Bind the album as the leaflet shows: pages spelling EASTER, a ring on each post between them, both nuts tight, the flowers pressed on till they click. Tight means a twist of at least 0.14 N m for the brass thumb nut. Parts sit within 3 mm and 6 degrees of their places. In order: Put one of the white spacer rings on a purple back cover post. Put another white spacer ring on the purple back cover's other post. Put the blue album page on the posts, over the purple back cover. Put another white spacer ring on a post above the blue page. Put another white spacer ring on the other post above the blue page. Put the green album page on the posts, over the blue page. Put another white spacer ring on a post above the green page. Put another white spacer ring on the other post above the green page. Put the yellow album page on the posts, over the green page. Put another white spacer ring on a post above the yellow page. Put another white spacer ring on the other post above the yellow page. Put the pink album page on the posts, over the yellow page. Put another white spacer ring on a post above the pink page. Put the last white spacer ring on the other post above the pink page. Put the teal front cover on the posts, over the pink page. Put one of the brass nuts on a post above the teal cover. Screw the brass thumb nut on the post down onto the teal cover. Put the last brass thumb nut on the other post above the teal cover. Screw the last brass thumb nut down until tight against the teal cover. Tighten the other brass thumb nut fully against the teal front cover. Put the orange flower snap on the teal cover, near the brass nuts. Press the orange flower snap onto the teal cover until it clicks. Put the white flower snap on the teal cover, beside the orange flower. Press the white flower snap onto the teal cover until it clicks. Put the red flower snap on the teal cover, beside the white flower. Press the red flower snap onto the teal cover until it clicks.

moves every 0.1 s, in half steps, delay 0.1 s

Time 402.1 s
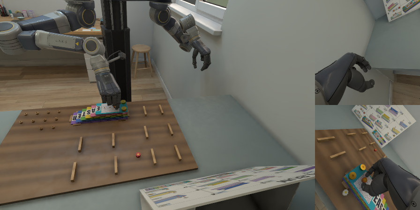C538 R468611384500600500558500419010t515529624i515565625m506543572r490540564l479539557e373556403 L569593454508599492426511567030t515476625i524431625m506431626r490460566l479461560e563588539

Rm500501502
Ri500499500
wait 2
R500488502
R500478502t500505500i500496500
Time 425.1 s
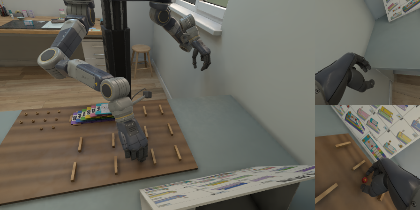C538 R498622332501600500557500418017t515526625i515570626m506544575r490540566l479539560e414573393 L569593454508599492426511567030t515476625i524431625m506431626r490460566l479461560e563588539

Rt500505500i500494500
Rt499505500i500494500
Rt500504500i501494500
Rt500505500i501493500
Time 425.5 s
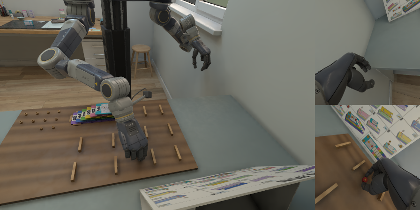C538 R498622332501600500557500418008t515532625i515565627m506544575r490540566l479539560e414573393 L569593454508599492426511567030t515476625i524431625m506431626r490460566l479461560e563588539

Rt500505500i501493500
Rt500503500
Rt500504498i501492497m500500499r500500499l500500499
Rt501507497i502489496m500500497r500500497l500500497
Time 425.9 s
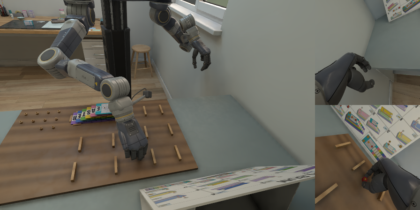C538 R498622332501600500557500418004t515534625i516562627m506544575r490540566l479539560e414573393 L569593454508599492426511567030t515476625i524431625m506431626r490460566l479461560e563588539

Rt501508497i501490496
Rt501507498i501494498m500500497r500500497l501500497
Rm500500497r500500497l501501498
Rt501505499m500500497l500501498
